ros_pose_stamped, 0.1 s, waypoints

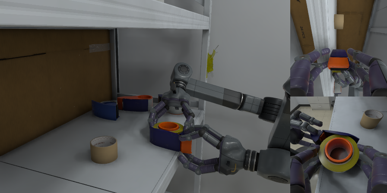R 683 -154 1006, -4 75 -66, 100 6 0, 101, tips 22 -60 176, 22 60 176, -22 56 176, -22 -56 175. L 602 -69 1000, 99 -11 0, 0 0 100, 50, tips 22 34 176, 22 -35 176, -22 -36 176, -22 38 176. Camera 449 646 1359, 37 -89 -26, -92 -38 0
right_pose: {position: {x: 0.6834, y: -0.1537, z: 1.0064}, orientation: {x: -0.624, y: -0.664, z: -0.283, w: 0.299}}
right_gripper: {position: 0.1005}
right_thumb: {thumb_x: 0.0223, thumb_y: -0.0596, thumb_z: 0.1755}
right_index: {index_x: 0.0221, index_y: 0.0601, index_z: 0.1758}
right_middle: {middle_x: -0.0221, middle_y: 0.0565, middle_z: 0.1755}
right_ring: {ring_x: -0.0221, ring_y: -0.0555, ring_z: 0.1754}
left_pose: {position: {x: 0.6021, y: -0.0694, z: 0.9997}, orientation: {x: 0.525, y: 0.472, z: 0.473, w: 0.527}}
left_gripper: {position: 0.0496}
left_thumb: {thumb_x: 0.0221, thumb_y: 0.0341, thumb_z: 0.1758}
left_index: {index_x: 0.0221, index_y: -0.0347, index_z: 0.1761}
left_middle: {middle_x: -0.0221, middle_y: -0.0360, middle_z: 0.1756}
left_ring: {ring_x: -0.0221, ring_y: 0.0383, ring_z: 0.1763}

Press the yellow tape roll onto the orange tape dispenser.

right_pose: {position: {x: 0.6832, y: -0.1529, z: 1.0118}, orientation: {x: -0.620, y: -0.661, z: -0.291, w: 0.307}}
right_gripper: {position: 0.0863}
right_thumb: {thumb_x: 0.0221, thumb_y: -0.0080, thumb_z: 0.1631}
right_index: {index_x: 0.0241, index_y: -0.0140, index_z: 0.1498}
right_middle: {middle_x: -0.0211, middle_y: -0.0149, middle_z: 0.1487}
right_ring: {ring_x: -0.0211, ring_y: 0.0151, ring_z: 0.1487}
left_pose: {position: {x: 0.6030, y: -0.0697, z: 0.9977}, orientation: {x: 0.528, y: 0.471, z: 0.473, w: 0.525}}
left_gripper: {position: 0.0500}
left_thumb: {thumb_x: 0.0221, thumb_y: 0.0344, thumb_z: 0.1759}
left_index: {index_x: 0.0221, index_y: -0.0346, index_z: 0.1763}
left_middle: {middle_x: -0.0221, middle_y: 0.0062, middle_z: 0.1591}
left_ring: {ring_x: -0.0221, ring_y: -0.0052, ring_z: 0.1606}
